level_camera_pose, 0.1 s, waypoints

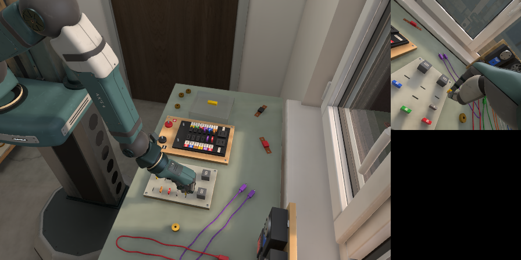R -33 761 456, 9 100 -3, 95 -9 -29, 0, tips 15 39 124, 16 54 125, 6 45 64. Base. Camera 1533, 0 73 68, 100 1 0
R492690364509600497595491471000t500500500i500500500m500500500 B500500500

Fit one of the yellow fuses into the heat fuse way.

R492689362508600497595491470000t501508498i502491497
